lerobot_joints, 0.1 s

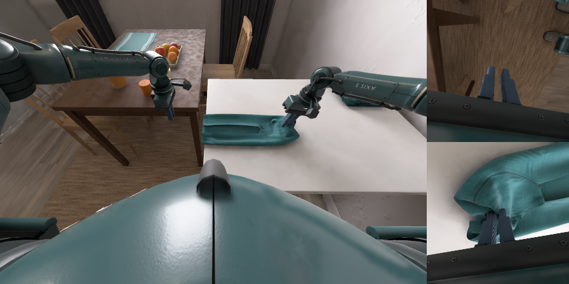R joints 87 51 -105 79 -77 68 -156, 520 -299 830, -1 20 -98, 0 98 20, 7. L joints 96 28 -115 76 101 -70 -48, 545 175 852, 0 1 -100, -100 5 0, 12. Torso joints 365. Base. Head 0 54. Camera 102 0 1283, 58 0 -81, 0 -100 0
{"right_j1.pos": 87.0, "right_j2.pos": 50.9, "right_j3.pos": -105.2, "right_j4.pos": 79.0, "right_j5.pos": -77.4, "right_j6.pos": 67.6, "right_j7.pos": -155.5, "right_grip.pos": 6, "left_j1.pos": 95.9, "left_j2.pos": 28.1, "left_j3.pos": -115.3, "left_j4.pos": 76.1, "left_j5.pos": 100.8, "left_j6.pos": -70.0, "left_j7.pos": -47.9, "left_grip.pos": 11, "t1.pos": 365.3, "forward.pos": 0.0, "left.pos": 0.0, "turn_left.pos": 0.0, "pan.pos": 0.0, "tilt.pos": 54.3}

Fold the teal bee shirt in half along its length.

{"right_j1.pos": 88.6, "right_j2.pos": 50.6, "right_j3.pos": -104.6, "right_j4.pos": 80.3, "right_j5.pos": -77.4, "right_j6.pos": 69.3, "right_j7.pos": -153.6, "right_grip.pos": 6, "left_j1.pos": 95.9, "left_j2.pos": 28.1, "left_j3.pos": -115.3, "left_j4.pos": 76.2, "left_j5.pos": 100.8, "left_j6.pos": -70.0, "left_j7.pos": -47.9, "left_grip.pos": 11, "t1.pos": 365.3, "forward.pos": 0.0, "left.pos": -0.1, "turn_left.pos": 0.0, "pan.pos": 0.0, "tilt.pos": 54.3}
